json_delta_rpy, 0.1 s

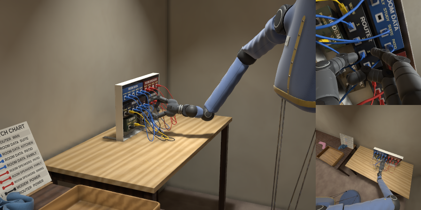R 709 -810 1004, 93 -35 9, -21 -35 91, 10, tips 0 -38 171, 15 15 178, -15 -25 119. Base. Camera 765 1569 1573, -4 -97 -23, -100 4 0

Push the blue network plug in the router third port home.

{"arm": {"position": {"x": 4.6, "y": -2.0, "z": -2.3}, "rotation": {"roll": 0.2, "pitch": 0.3, "yaw": 0.0}, "grip": 0.06}}
